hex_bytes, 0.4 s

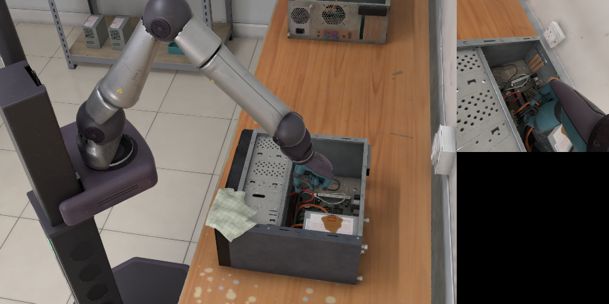R 121 1098 1006, -24 97 -7, 91 25 32, 12, tips 15 27 125, 15 66 126, 6 43 75, -10 40 66, -21 39 60. Camera 1252, -5 69 72, 100 7 0

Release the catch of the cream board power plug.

80681783A80F8057FFDFF800800800800800800800800800800800800800800800
